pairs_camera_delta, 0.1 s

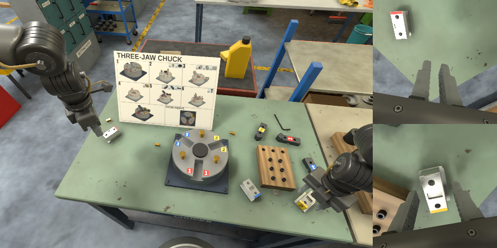R 398 241 587, 0 62 78, 54 66 -52, 50. L -288 21 595, 0 62 79, 53 67 -53, 14. Base. Camera 650, 0 -62 -78

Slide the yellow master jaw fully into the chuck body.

R: position x=+0 y=+0 z=+0 rotation rx=+0.0 ry=+0.0 rz=+0.1 grip=-40 | L: position x=+0 y=+0 z=+0 | base forward=+0 left=+0 turn_left=+0.0
